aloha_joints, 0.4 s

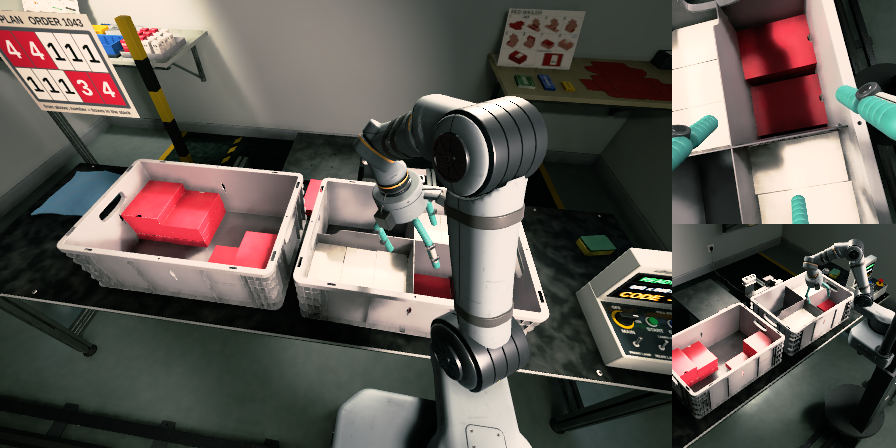R joints -3 -31 18 112 -45 78 -96, 487 61 290, 1 -42 -91, -87 -46 21, 128. Torso joints 739. Base. Head 10 49. Camera 17 182 871, 65 12 -75, 17 -98 0
[-0.046, -0.547, 0.310, 1.956, -0.788, 1.365, -1.676, 1.00, 0.739, 0.000, 0.000, 0.000, 0.175, 0.848]

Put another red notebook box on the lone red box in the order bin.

[-0.048, -0.548, 0.310, 1.955, -0.789, 1.367, -1.674, 1.00, 0.739, 0.002, -0.090, 0.000, 0.175, 0.848]
